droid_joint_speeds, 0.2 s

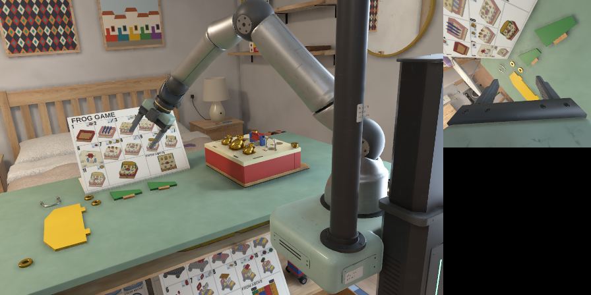R joints -42 35 -21 90 60 36 29, 611 378 212, 32 54 -78, -60 -52 -61, 80. Torso joints 506. Base. Camera -516 630 502, 86 -42 -29, -45 -89 -7

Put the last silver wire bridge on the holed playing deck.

[-0.01, -0.02, 0.00, 0.02, 0.00, -0.01, 0.00, 0.27, 0.000, 0.000, 0.293, 0.00]
